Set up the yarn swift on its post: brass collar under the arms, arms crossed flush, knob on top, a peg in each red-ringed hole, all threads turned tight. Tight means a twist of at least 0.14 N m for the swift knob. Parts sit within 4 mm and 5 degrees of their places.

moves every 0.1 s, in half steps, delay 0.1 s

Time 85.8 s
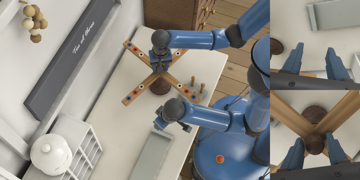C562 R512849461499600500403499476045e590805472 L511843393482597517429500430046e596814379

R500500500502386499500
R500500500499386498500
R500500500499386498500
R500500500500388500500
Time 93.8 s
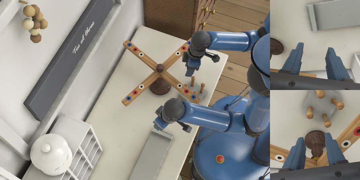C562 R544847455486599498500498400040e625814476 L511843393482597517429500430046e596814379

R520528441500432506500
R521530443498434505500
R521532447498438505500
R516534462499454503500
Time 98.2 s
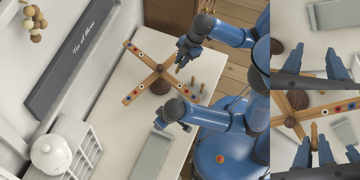C562 R528819450467593483563508423017e613813473 L511843393482597517429500430046e596814379

R398504575502532489500
R397504573501542487500
R397506573501550485500
R399508572499556485500
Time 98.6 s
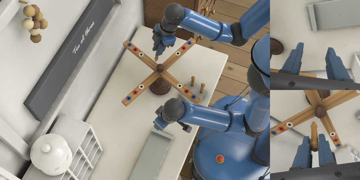C562 R506820467473596491541503409017e592806475 L511843393482597517429500430046e596814379

R405516570499560487500
R417524563500556489500
R443534541500538496500
R471538520500520500500
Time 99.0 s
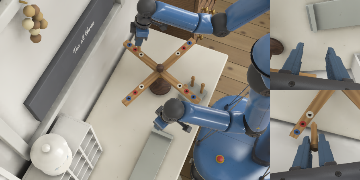C562 R486823481481598500501500400017e574794479 L511843393482597517429500430046e596814379

R491526505
hold
R502502499
hold
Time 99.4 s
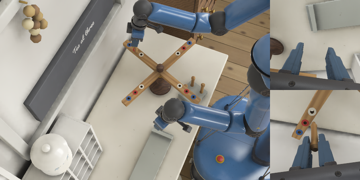C562 R484828483480598501496500400017e572793480 L511843393482597517429500430046e596814379

hold
hold
R498502507
R497504514
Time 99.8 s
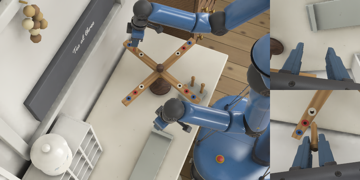C562 R484828483480598501496500400017e572793480 L511843393483597517429500430046e596814379

R497506520
R497508525
R496512523
R496514517
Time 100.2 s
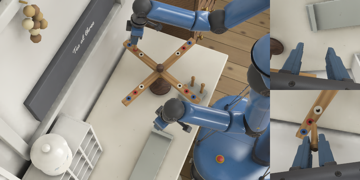C562 R483830488480598501496500400017e572793481 L511843393482597517429500430046e596814379

R498510511
R500508506
R501510502
R500512500
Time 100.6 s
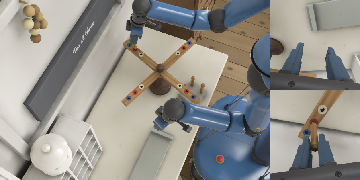C562 R483833490480598501496500400017e572792483 L511843393482597517429500430046e596814379

R500514500
R502516499
R502510499
R500504500
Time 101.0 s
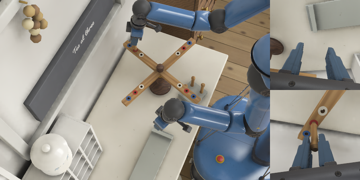C562 R483836490480598501496500400017e572793483 L511843393482597517429500430046e596814379

R500502500
hold
R500502500
R500510500
R500518500
R500518500
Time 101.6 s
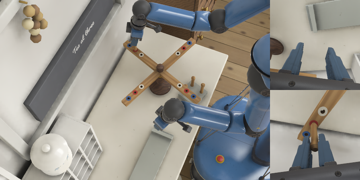C562 R483836490480598501496500400017e572793482 L511843393482597517429500430046e596814379

R500516500
hold
hold
R502500499500500500523
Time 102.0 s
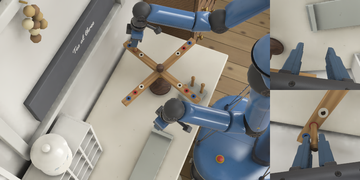C562 R483839490480598501496500400017e573793482 L511843393482597517429500430046e596814379

R502492499
R500492500
hold
hold
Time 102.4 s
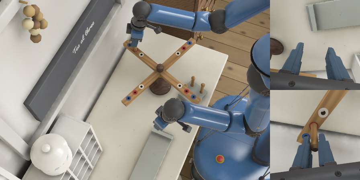C562 R483838490480598501496500400021e573793482 L511843393483597517429500430046e596814379

hold
hold
hold
hold
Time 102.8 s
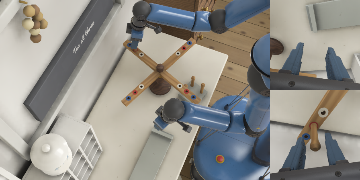C562 R483838490480598501496500400040e573793482 L511843393482597517429500430046e596814379

R500478500 L507498512500488500494
R503454501 L515498529500472500500
R513434501 L525496550501456502500
R529430502499500498500 L531494565501444502500
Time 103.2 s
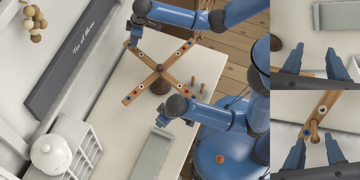C562 R483831490480598501496500400040e572793483 L513843398480597514440499420046e598814378

R562450504 L536492572501436502500
R593480508 L539492575501432504500
R609506510501500502500 L540492577505432507500
R614522512500500506500 L538492578509432507500
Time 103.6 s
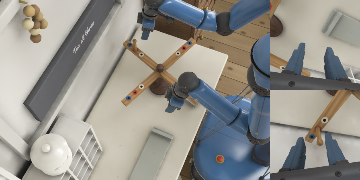C562 R498822491480598501496500400040e579798483 L521841414473596502485498401040e600813371

R616530512502500506500 L538492578514432508500
R618534511 L541490579516432509500
R616534512501500502500 L544490582517432506500
R616534512 L544492582520434503500
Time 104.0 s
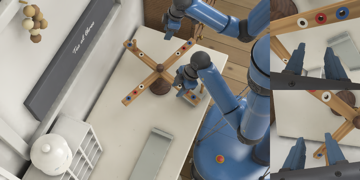C562 R523828494476597502496501400040e603810482 L530839431466594496535508407040e592814371

R618534511500500496500 L541514574516444498500
R619534510501500491500 L538542560508460493500
R619534510499500487500 L526568535494476489500
R617532509499502485500 L512580510484490487500
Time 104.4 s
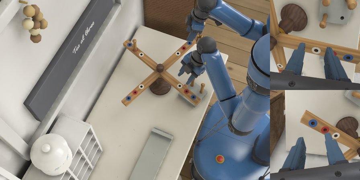C562 R550836496479598502496501400040e628815478 L538845446470595491566514427040e585815380

R614532508499502485500 L506570498484498487500
R607530506499500487500 L503550497488500490500
R581522506499500492500 L503528497
R555514505 L502508499499500498500
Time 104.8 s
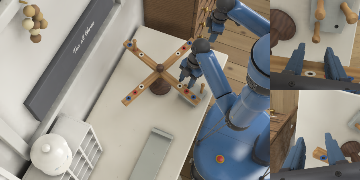C562 R573842498488599501495500400040e648813471 L540859446478595479569500428040e583814385

R527506503
R507502502501500497500
hold
hold
